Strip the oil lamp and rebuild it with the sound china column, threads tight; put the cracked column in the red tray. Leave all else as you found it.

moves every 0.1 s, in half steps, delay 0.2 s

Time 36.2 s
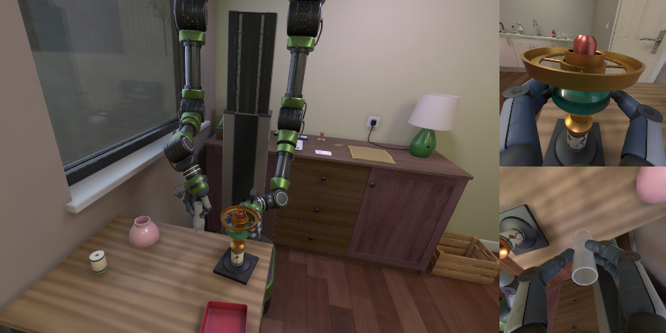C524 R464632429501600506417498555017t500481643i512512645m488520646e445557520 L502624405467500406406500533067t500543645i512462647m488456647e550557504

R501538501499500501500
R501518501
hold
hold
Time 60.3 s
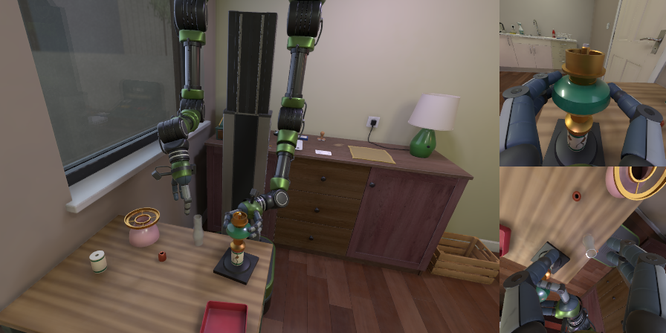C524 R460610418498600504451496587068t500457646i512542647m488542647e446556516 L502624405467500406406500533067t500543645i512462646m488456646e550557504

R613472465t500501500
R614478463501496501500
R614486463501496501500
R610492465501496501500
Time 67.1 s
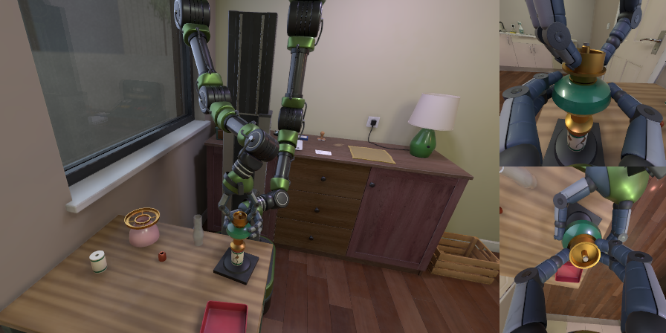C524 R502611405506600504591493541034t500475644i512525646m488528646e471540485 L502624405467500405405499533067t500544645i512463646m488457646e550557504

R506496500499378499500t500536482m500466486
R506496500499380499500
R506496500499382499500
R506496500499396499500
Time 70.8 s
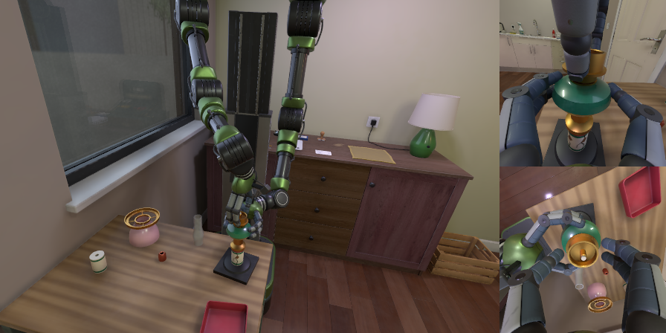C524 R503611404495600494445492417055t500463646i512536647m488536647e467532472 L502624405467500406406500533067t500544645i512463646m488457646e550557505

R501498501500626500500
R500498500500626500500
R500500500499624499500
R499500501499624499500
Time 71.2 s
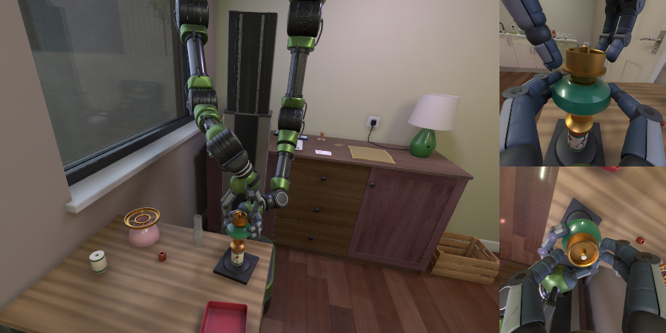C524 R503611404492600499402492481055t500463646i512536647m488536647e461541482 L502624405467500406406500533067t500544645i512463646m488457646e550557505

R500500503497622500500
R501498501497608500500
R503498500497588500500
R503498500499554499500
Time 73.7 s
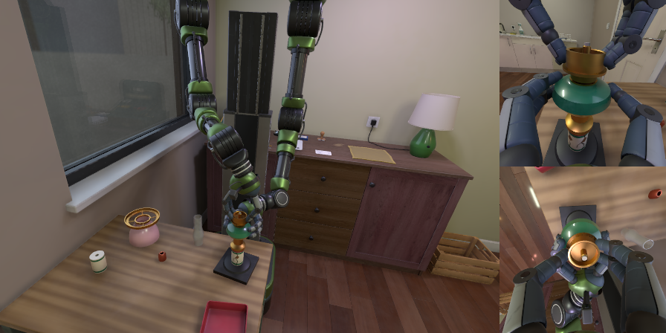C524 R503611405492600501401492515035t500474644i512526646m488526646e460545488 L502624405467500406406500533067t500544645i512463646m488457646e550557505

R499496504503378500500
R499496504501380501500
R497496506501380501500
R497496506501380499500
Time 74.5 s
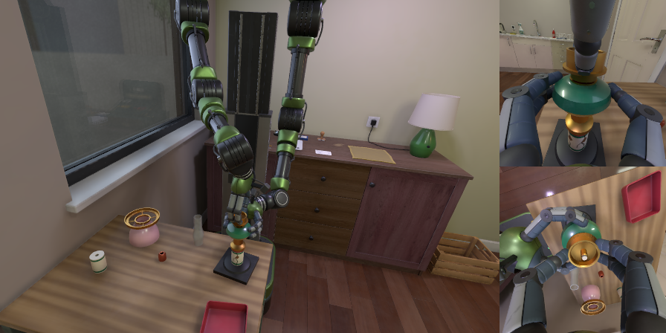C524 R502611405498600493472492404035t500474644i512526646m488526646e467531471 L502624405467500406406500533067t500544645i512463646m488457646e550557505

R497496503500380500500
R497496503500380500500
R497496503500380500500
R499496501501380501500
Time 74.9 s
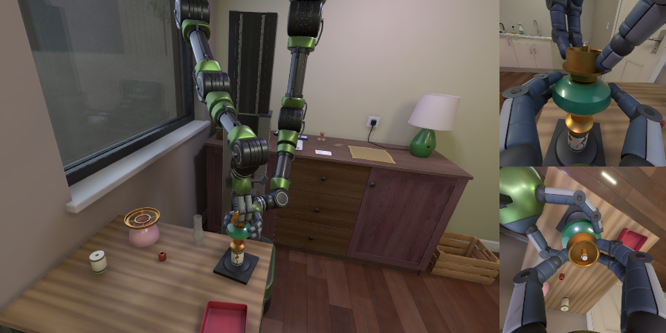C524 R502611405504600494553492416035t500474644i512526646m488526646e474525468 L502624405467500406406500533067t500544645i512463646m488457646e550557505

R499496501500378503500
R499496501499378501500
R499496501500380500500
R499496501500380500500t500535483i500470488m500469488
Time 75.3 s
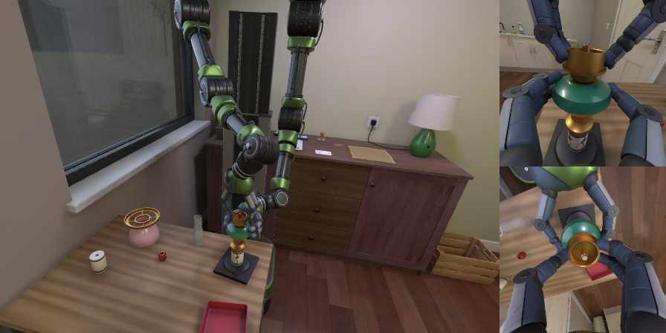C524 R502611405507600498597493476035t500474644i512526646m488526646e475531475 L502624405467500406406500533067t500544645i512463646m488457646e550557505

R500496500499380501500
R501496501499380501500
R501496501500380500500
R501496501500380500500
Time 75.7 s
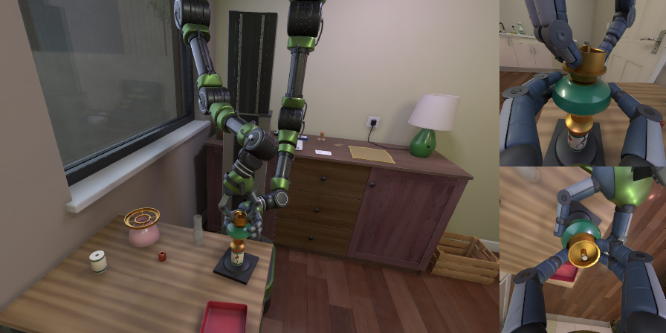C524 R502611404506600504587493549035t500474644i512526646m488526646e471540485 L502624405467500406406500533067t500544645i512463646m488457646e550557505

R500498503499380499500
R500498503499380499500
R500498503500382500500
R501496501500396500500
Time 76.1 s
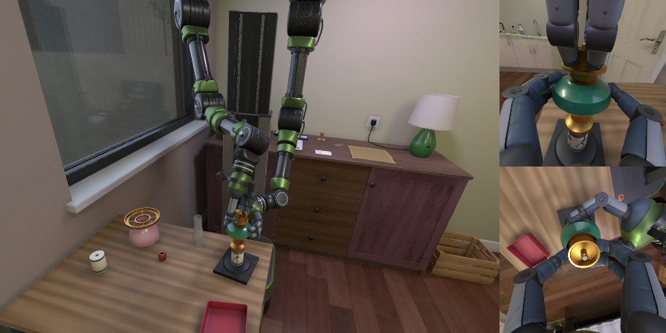C524 R502611404503600507538493592035t500474644i512526646m488526646e467545491 L502624405467500406406500533067t500544645i512463646m488457646e550557504

R500494503499416499500
R501494501499448499500
R499496501
hold
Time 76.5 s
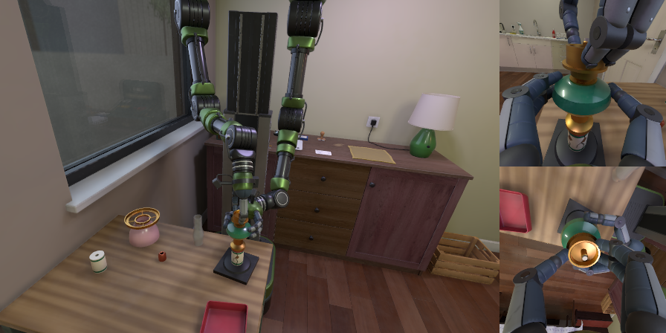C524 R502610404498600507477493597035t500474644i512526646m488526646e462548495 L502624405467500406406500533067t500544645i512463646m488457646e550557504

hold
hold
L500498503500500500500
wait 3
R500498503
hold
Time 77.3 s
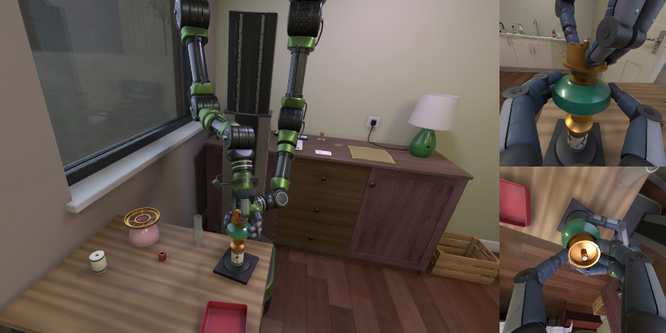C524 R502610404498600507472493596035t500474644i512526646m488526646e461548496 L502624405467500406406500533067t500544645i512463646m488457646e550557505

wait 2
R495472506500502500500 Lt500470494i500518497m500524496
R485448511500506500500 Lt500491500i500505500m500507500
R461450522500520500500 Lt500501500i500499500m500499500
R438474536500532500500 L500498506t500502500i500498500m500498500
R423500546500542500500 L508500524t500503500i500497500m500497500
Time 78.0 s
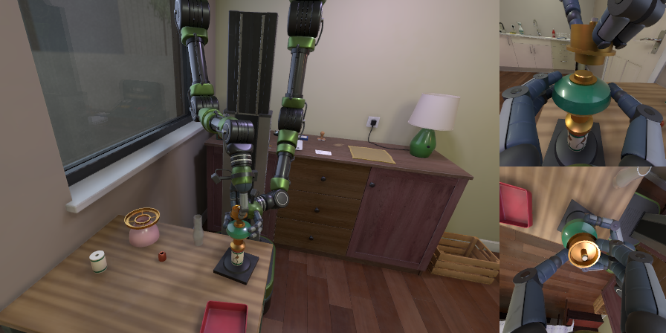C524 R501604405498600507474493596035t500474644i512526646m488526646e461549497 L502624405467500406406500533069t500545645i512462646m488456646e550557505

R417516549500544500500 L516502547t500503500i500495500m500496500
R416524551500544500500 L525502571t500512500i500482500m500488500
R416526551500544500500 L528500585t500518500i500475499m500485500
R417526549500544500500 L530496592t500513500i500482500m500488500
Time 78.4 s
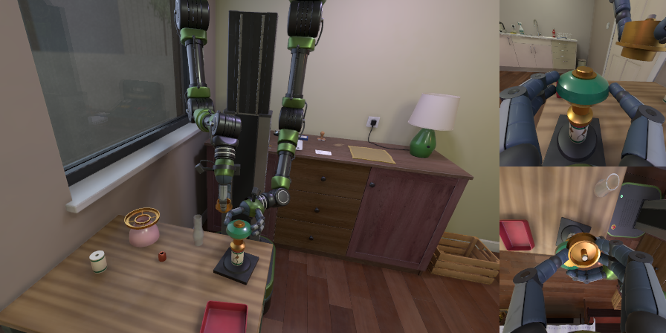C524 R487605413500600507500493600035t500474644i512526646m488526646e455553505 L504624410467500406406500533077t500549645i512457646m488452646e551557508

R417528549501544501500 L530494592t500505500i500493500m500494500
R417528546501544501500 L527478581
R417528546500544500500 L522460568
R416532548500546500500 L514448550
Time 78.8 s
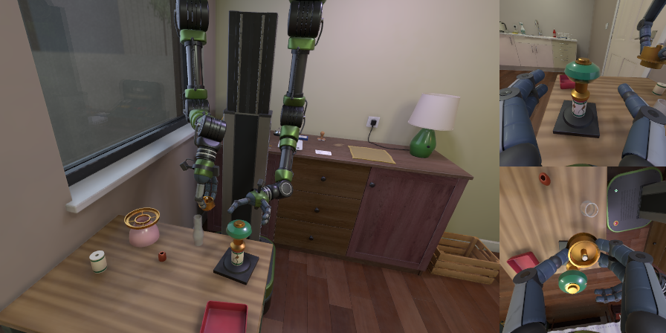C524 R472610422502600507527493596035t500474644i512526646m488526646e449556516 L510623426467500406406500533108t500563646i512437646m488439646e555557524

R417536549500544500500 L509448532
R422552548500542500500 L502464515
R427572542500540500500
R442594534501532501500
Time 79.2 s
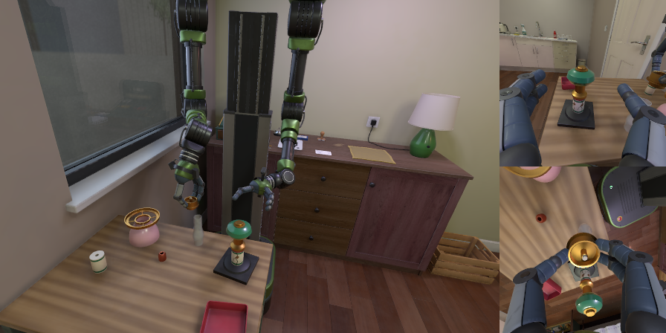C524 R455617431505600505556493583035t500474644i512526646m488526646e445557527 L512614434467500406406500533107t500562646i512438647m488439646e558554542

R460610523501520501500
R481618512499510501500t500535484i500469487m500469487
R493616507499504501500
R500602503
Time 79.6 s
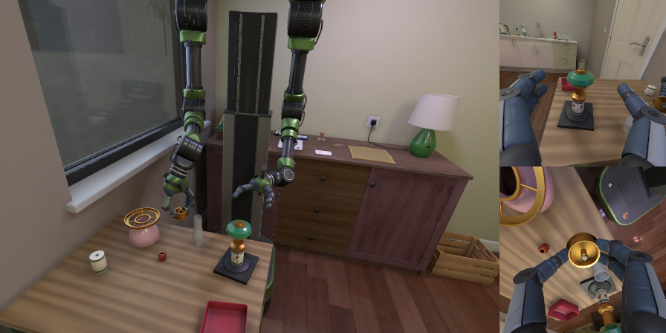C524 R447637435506600505568492573035t500474644i512526646m488526646e444557528 L512614434467500406406500533107t500562646i512438647m488439646e558554542

R501582501
R500560503
R500540503
R500520503
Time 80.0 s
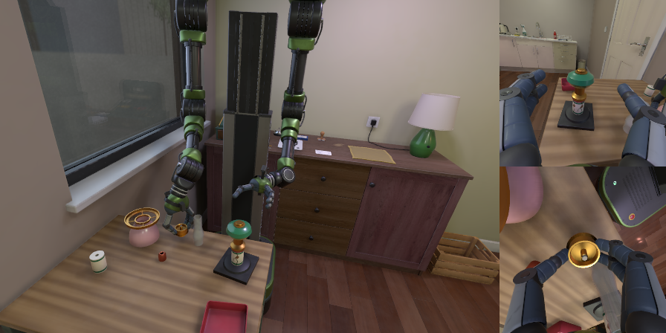C524 R447653436506600505568493573035t500474644i512526646m488526646e445557522 L512614434467500406406500533107t500562646i512438647m488439646e558554542

hold
hold
R500500503
hold
Rt500527490i500476492m500476492
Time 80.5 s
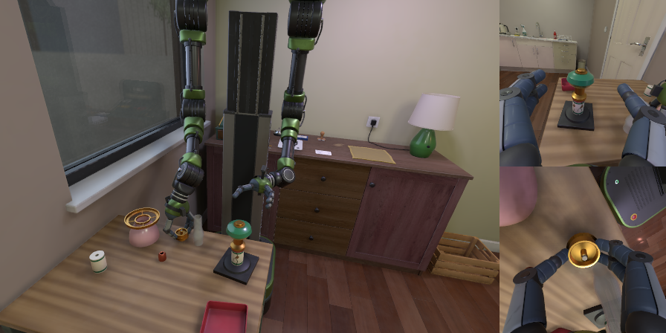C524 R447656436506600505568493573035t500474644i512526646m488526646e446557521 L512614434467500406406500533107t500562646i512438647m488439646e558554542

Rt500510498i500492498m500491498
Rt500499500i500501500m500501500
Rt500498500i500502500m500502500
Rt500497499i500503500m500503500
Rt500497500i500504500m500504500
Rt500487500i500513500m500513500
Rt500479501i500520500m500520500
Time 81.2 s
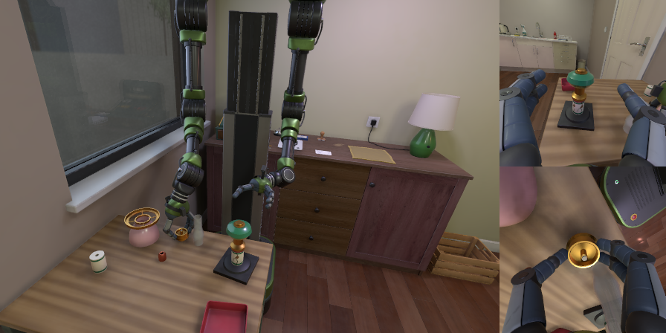C524 R447656436506600505568493573041t500470644i512529646m488529646e446557521 L512614434467500406406500533107t500562646i512438647m488439646e558554542

Rt500474501i500526500m500525500
Rt500477501i500524500m500523500
hold
hold
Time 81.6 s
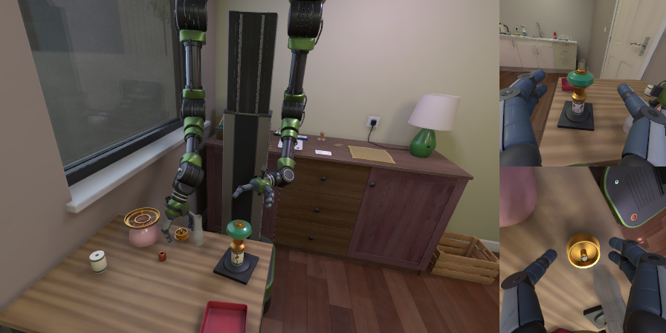C524 R447656436505600505568493573085t500448646i512551647m488551647e446557521 L512614434467500406406500533107t500562646i512438647m488439646e558554542

hold
hold
R501494501
R500472500
R501442501
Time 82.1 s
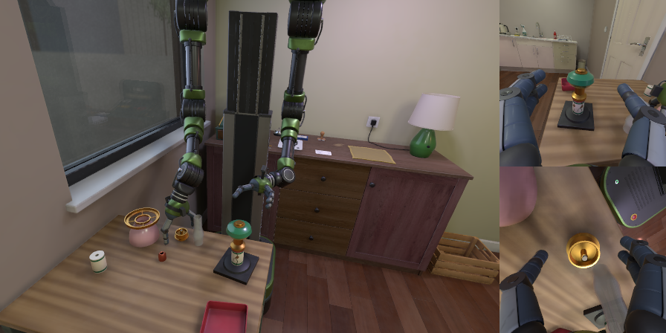C524 R447656436505600505568493573107t500437646i512562646m488561647e446557520 L512614434467500406406500533107t500562646i512438647m488439646e558554542

R508410497500498500500
R521392492500496500500
R546392477500490500500
R566404466499486501500
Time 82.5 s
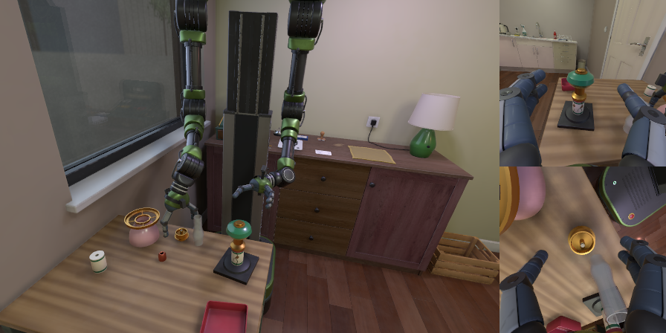C524 R447645435505600505568493573107t500437646i512562646m488561647e445557525 L512614434467500406406500533107t500562646i512438647m488439646e558554542

R583414454499484501500
R587420452499482501500
R590420449499482501500
R590420452496482502500
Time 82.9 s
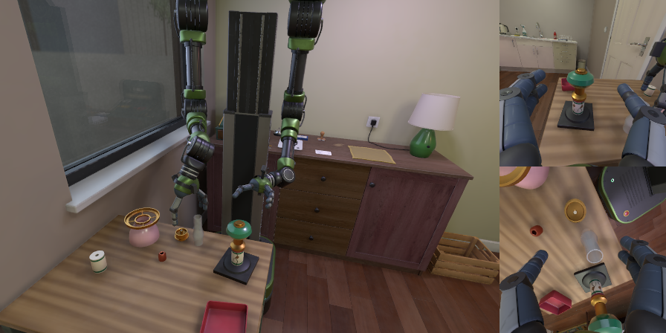C524 R461626427504600504560495580107t500437646i512562646m488562647e447557521 L512614434467500406406500533107t500562646i512438647m488439646e558554542

R590420452496482502500
R590420452497482500500 L500498503
R588420450499482501500
R588422450499482501500
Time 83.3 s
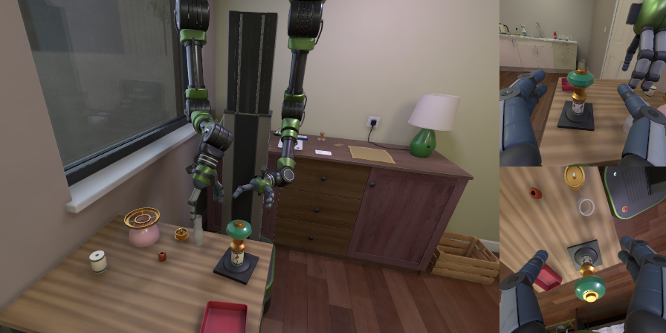C524 R476613419502600502552497585107t500437646i512562646m488562647e451556514 L512614434467500406406500533107t500562646i512438647m488439646e558554542

R587422452497482503500
R584424455496482502500
R573432461497484500500
R561446469497488500500
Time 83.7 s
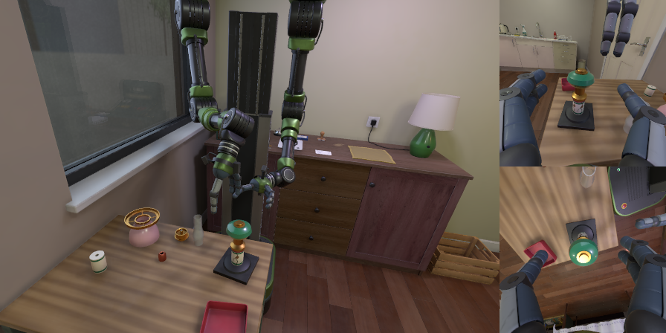C524 R494597409500600501541499591107t500437646i512562646m488562647e461550500 L512614434467500405405500533107t500562646i512438647m488439646e558554542

R536466481
hold
hold
hold
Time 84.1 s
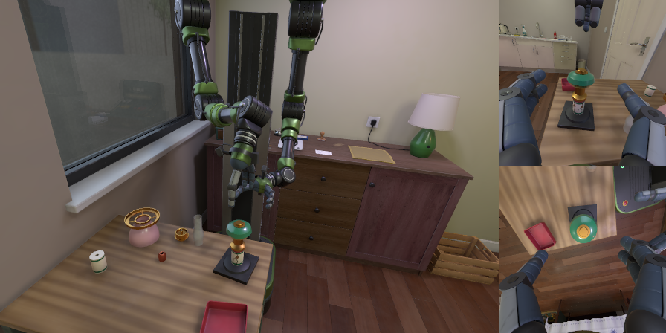C524 R502590404500600500536500593107t500437646i512562646m488562647e466547495 L512614434467500406406500533107t500562646i512438647m488439646e558554542

hold
hold
R500504503 L499502501
R500516503e500516500 L499514501e501516501
R499532504e500534500 L499532501e501534501
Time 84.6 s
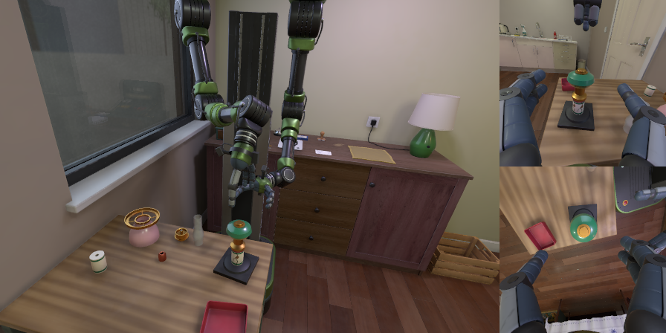C524 R502590404500600500536500593107t500437646i512562646m488562647e466547495 L512614434467500406406500533107t500562646i512438647m488439646e558554542

R497548503e500548500 L500550503e501548499
R499558501e500550500 L500560503e500552492
R499558501e500548500 L499558501e500552492
R499552501e500548500 L499552501e500550497
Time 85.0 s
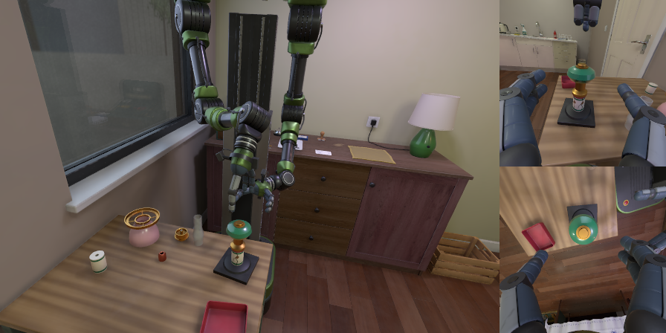C524 R502597404500600500536500593107t500437646i512562646m488562647e466554495 L512621434467500406406500533107t500562646i512438647m488439646e558561541

R499546501e500548500 L499546501e501548501
R499544501e500548500 L500546503e500548503
R500538503e500548497 L500538503e503546508
R500524503e500536497 L500524503e503536511
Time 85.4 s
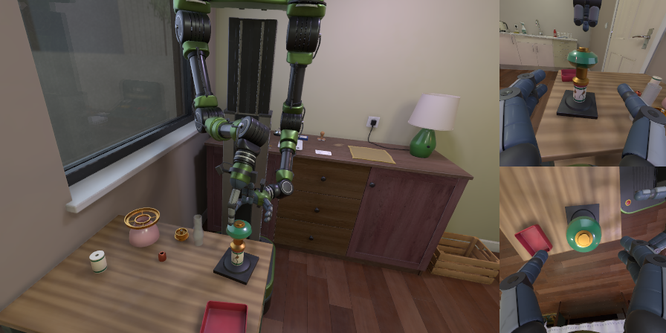C524 R502607404500600500536500593107t500437646i512562646m488562647e466563495 L512631434467500406406500533107t500562646i512438647m488439646e558570541

hold
hold
R497498503
hold
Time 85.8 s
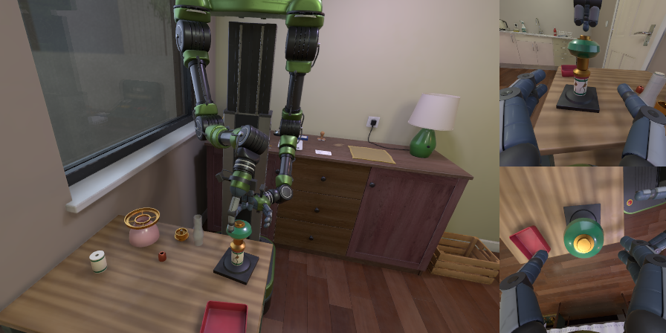C524 R502611404500600500536500593107t500437646i512562646m488562647e466568495 L512635434467500405405500533107t500562646i512438647m488439646e558575542

hold
R499520501t500501500i500498500m500498500
R499540501t500504500i500494500m500495500
R499556504500498500500
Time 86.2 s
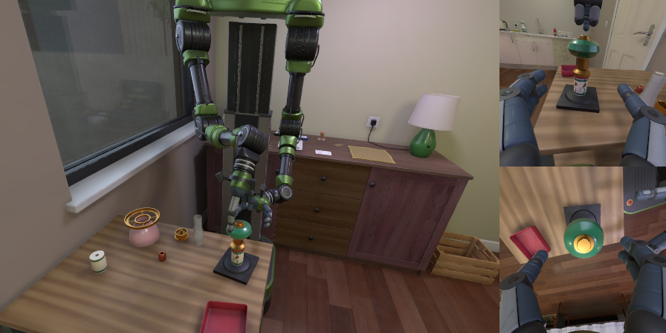C524 R502612404500600500536500593107t500437646i512562646m488561647e466568495 L512635434467500406406500533107t500562646i512438647m488439646e558575542

R499558504t500504500i500494500m500495500
R497556503t500504500i500494500m500495500
R497548503500500500500t500504500i500494500m500495500
R497532503t500504500i500494500m500495500
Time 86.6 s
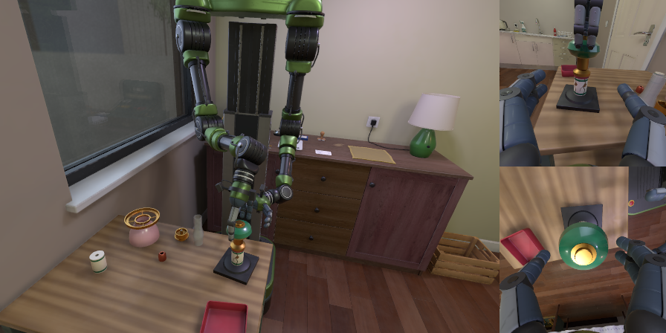C524 R502621404500600500535500594097t500442646i512556646m488556647e465568496 L512635434467500406406500533107t500562646i512438647m488439646e558575542

Rt500504500i500494500m500495500
Rt500504500i500494500m500495500
Rt500504500i500494500m500495500
Rt500504500i500494500m500495500
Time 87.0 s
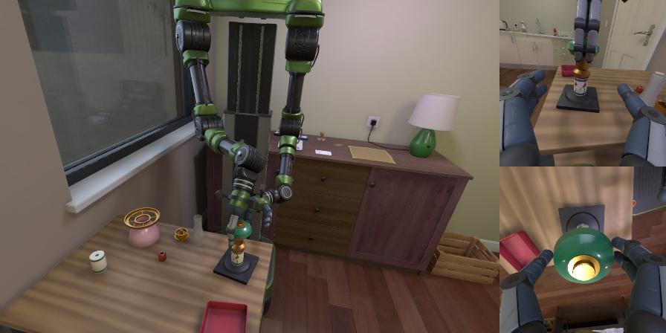C524 R502626404500600500535500594085t500447646i512548646m488550647e465569496 L512635434467500406406500533107t500562646i512438647m488439646e558575542

Rt500504500i500495500m500495500
Rt500504500i500495500m500495500
Rt500504500i500495500m500495500
Rt500504500i500495500m500495500
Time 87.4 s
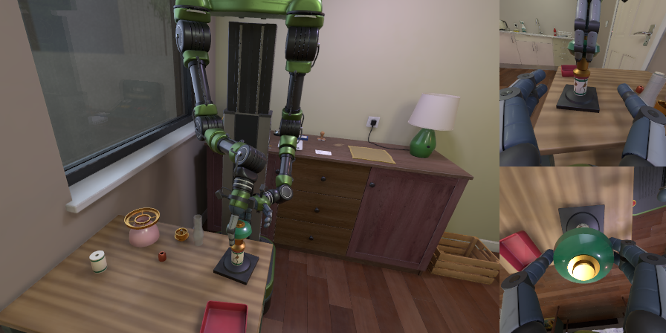C524 R502626404500600500535500594076t500451646i512542646m488545646e465569496 L512635434467500406406500533107t500562646i512438647m488439646e558575542

Rt500504500i500501500m500495500
Rt500499500i500501500m500495500
Rt500502500i500498500m500498500
Rt500508500i500493500m500495500
Rt500514499i500489499m500491499
Rt500514498i500489499m500490499
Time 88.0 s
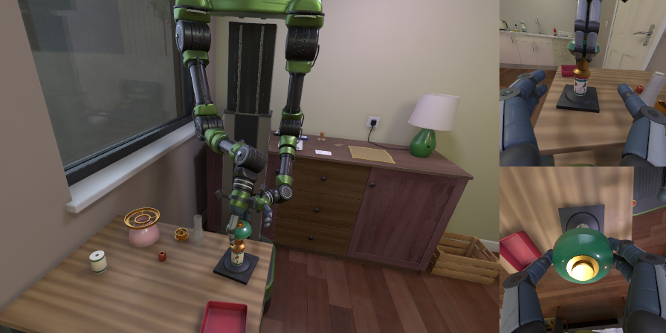C524 R502626404500600500535500594069t500454646i512540646m488540647e465569496 L512635434467500406406500533107t500562646i512438647m488439646e558575542

Rt500514498i500489498m500488498
Ri500488499m500487499
R499496501
R500494500
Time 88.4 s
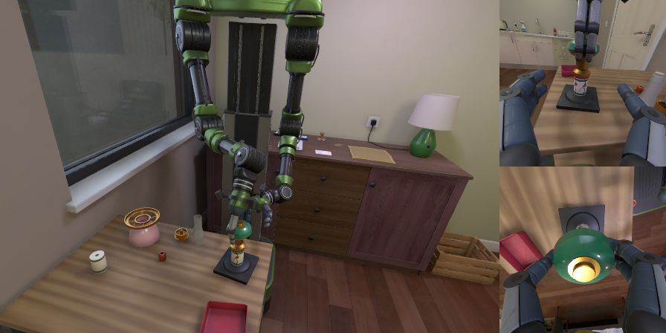C524 R502627404500600500535500594064t500457645i512538646m488539646e465569496 L512635434467500406406500533107t500562646i512438647m488439646e558575542

hold
hold
hold
R500468503 L497520497506500497500t500492500i500508500m500509500
R494440500 L494542492513500495500t500488500i500512500m500513500
